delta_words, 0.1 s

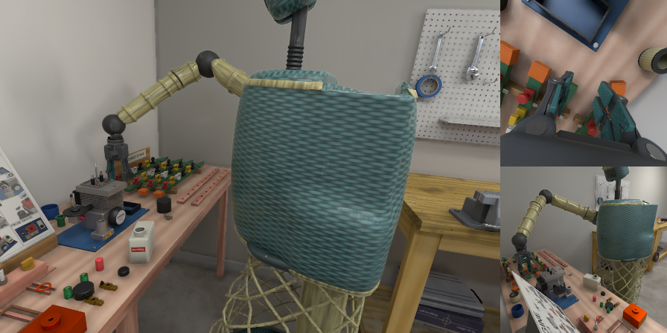R -546 430 1101, 1 100 2, -100 1 -6, 46. Base. Camera 529, 2 29 96, 100 -7 0

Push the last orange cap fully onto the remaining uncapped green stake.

R left 52 down 3 near 7 ccw 9 B500500500
